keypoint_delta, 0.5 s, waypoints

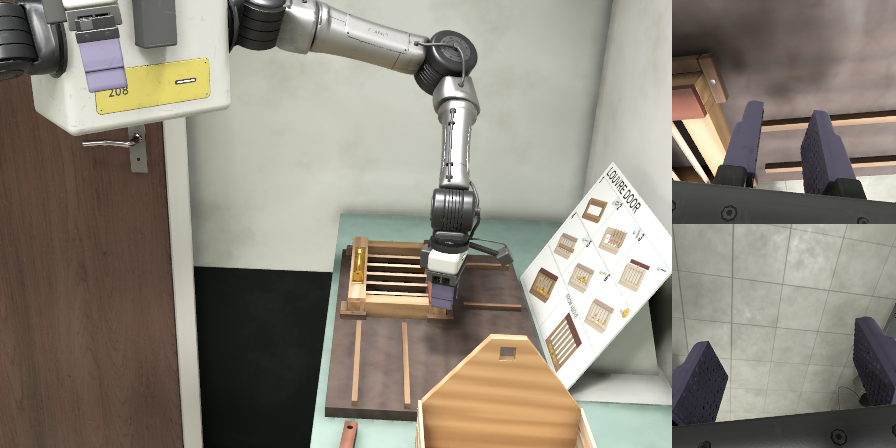R -244 209 878, 13 99 -7, 28 -10 -96, 94. L 214 722 1332, -1 100 1, -34 0 -94, 31. Base. Camera 840, 1 40 92, 100 -2 0

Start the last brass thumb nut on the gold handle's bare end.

R500500500 L560505437534501499467501500 B500500500
